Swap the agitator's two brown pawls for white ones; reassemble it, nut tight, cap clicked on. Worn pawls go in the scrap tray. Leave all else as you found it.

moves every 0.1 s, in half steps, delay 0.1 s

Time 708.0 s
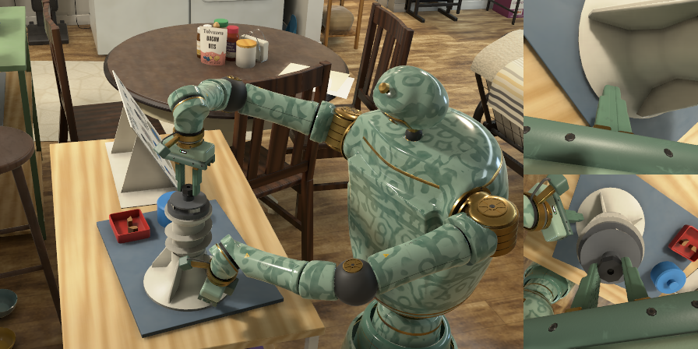C530 R470712584500600501409500542029e489679651 L481775564476590537531471591000e557713511

hold
hold
R501498502500500500500
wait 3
R501498502500498500510
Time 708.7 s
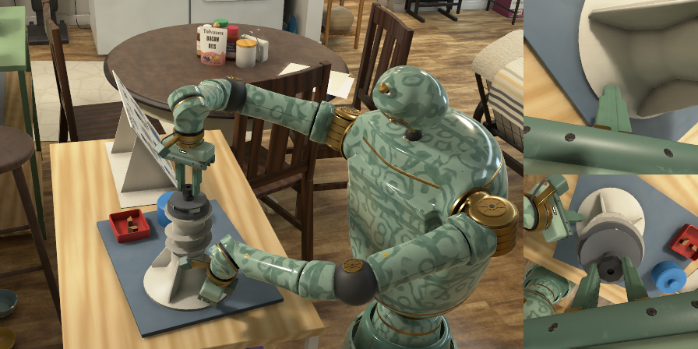C530 R470712584500600501409500542029e489679651 L481775564476590537531471591000e557713510

R501500502500494500508 L500502500
R499500503500480500500 L500504500
R500498500500444500500 L501508502
R502498499500408500500 L501510502
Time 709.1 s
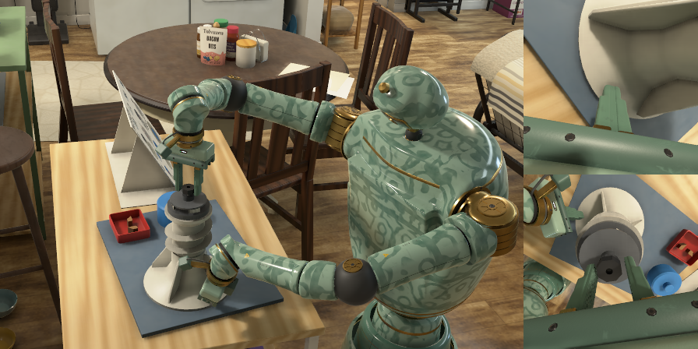C530 R469713584500600501405500530037e489679652 L481775564476590537531471591000e557714511

R500500500500392500500
R498500501500390500500
R500498500500390500500
R500500500500390500500
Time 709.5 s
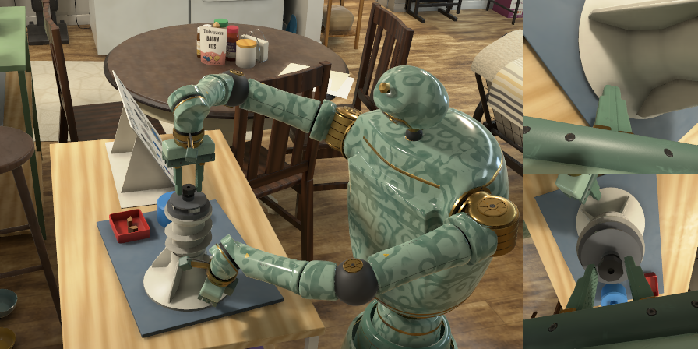C530 R470712584500600501412500452037e490675652 L481775564476590537531471591000e557714511

R499500498500390500500
R499498498500390500500
R500498500500390500500
R500500500500390500500
